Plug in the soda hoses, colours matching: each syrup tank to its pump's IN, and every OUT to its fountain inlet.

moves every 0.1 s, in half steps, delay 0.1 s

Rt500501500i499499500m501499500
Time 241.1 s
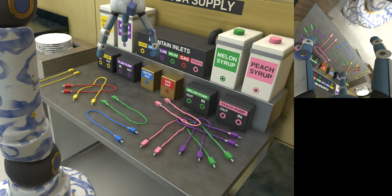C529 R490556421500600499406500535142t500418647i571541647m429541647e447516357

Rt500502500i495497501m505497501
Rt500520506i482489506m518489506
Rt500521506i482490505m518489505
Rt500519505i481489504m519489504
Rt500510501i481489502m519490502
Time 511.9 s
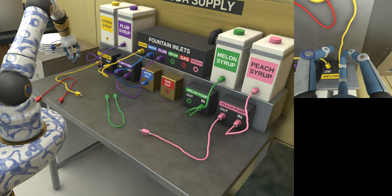C529 R405635594518597516481488597021t500464646i508505647m491505647e402549508

R471476406487560510500
R471476398490552507500t500500501
R472474391491540506500
R472470384493524502500
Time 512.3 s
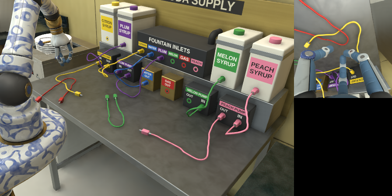C529 R399630573515599503522494597021t500464646i508505647m492505647e398538498

R472470381
R476474392
R482480411
R487488440
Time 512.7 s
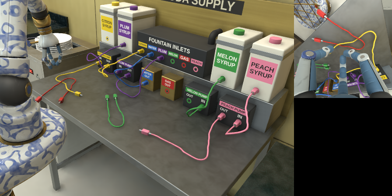C529 R393624549515599500529495595021t500464647i508505647m492505647e396525480

R492492464
R498496483
hold
hold
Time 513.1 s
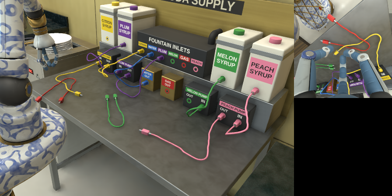C529 R392622543515599500529496596021t500464647i508505647m492505647e395522472

hold
R517510500
R538524499498502496500
R556536499490512483500
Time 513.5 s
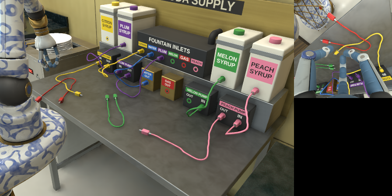C529 R394624543515599499529496595021t500464647i508505647m492505647e395522472

R562544501484522468500
R568552503481528456500
R572556501482530451500
R570558500488520466500
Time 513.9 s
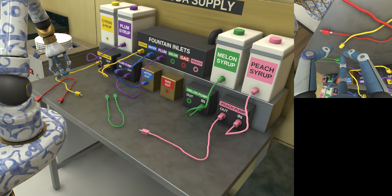C529 R409633542537591483544499590021t500464647i508505647m492505647e394528484

R563556500495508484500
R544544498
R521530498
hold
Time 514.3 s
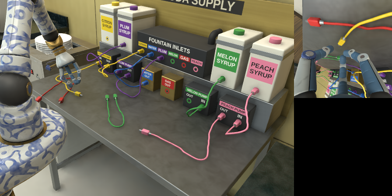C529 R420644542546586477550497587021t500464647i508505647m492505647e394536495

R503502500
R500500500
hold
R500502500
R503512500498500499500
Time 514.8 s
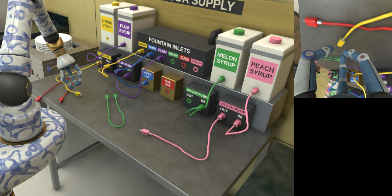C529 R421645542546586477549497587021t500464647i508505647m492505647e394536496

R504524501
R504538501498500496500
R503544500
R502536501
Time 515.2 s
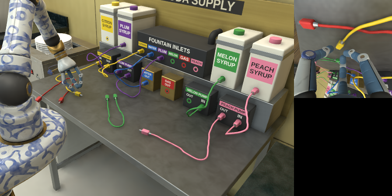C529 R422650542547585476550497587021t500464647i508505647m492505647e393539499

R500522500
R500510500500500500500
hold
hold
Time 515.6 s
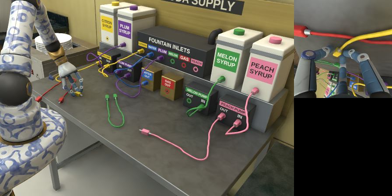C529 R422655542548584476549497587021t500464647i508505647m492505647e393542502

R498502499t500504500i498499500m503498500
R495506496t500506500i496498500m505497500
R497506498t500506500
Rt500506500i497498500
